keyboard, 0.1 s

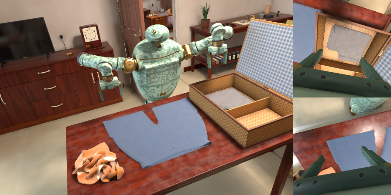R -284 632 1110, 0 100 0, 94 0 35, 110. L 402 539 1248, 3 100 -8, 93 0 36, 110. Base. Camera 1596, -5 51 86, 99 10 0

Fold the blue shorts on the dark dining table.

B 5 7 -2.1
